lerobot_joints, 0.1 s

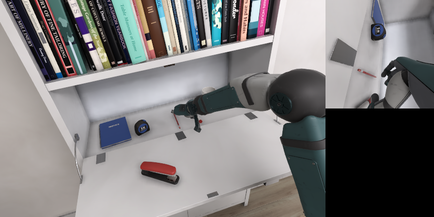R joints 81 22 103 -1 -51, 145 -642 52, -39 -52 -76, 74 -67 8, 31, tips 16 15 108, 16 79 108, 6 44 74. Torso joints 496. Camera 379 73 578, -15 -84 -53, -96 25 -13
{"j1.pos": 80.9, "j2.pos": 21.9, "j3.pos": 103.5, "j4.pos": -1.4, "j5.pos": -51.3, "grip.pos": 32, "thumb_x.pos": 15.8, "thumb_y.pos": 15.2, "thumb_z.pos": 108.1, "index_x.pos": 16.0, "index_y.pos": 78.6, "index_z.pos": 108.1, "middle_x.pos": 6.0, "middle_y.pos": 43.6, "middle_z.pos": 74.0, "t1.pos": 495.9}

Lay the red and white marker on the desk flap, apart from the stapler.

{"j1.pos": 84.6, "j2.pos": 27.9, "j3.pos": 95.6, "j4.pos": 1.6, "j5.pos": -52.9, "grip.pos": 32, "thumb_x.pos": 15.9, "thumb_y.pos": 14.5, "thumb_z.pos": 108.6, "index_x.pos": 16.1, "index_y.pos": 78.5, "index_z.pos": 108.6, "middle_x.pos": 6.0, "middle_y.pos": 42.9, "middle_z.pos": 74.5, "t1.pos": 495.9}
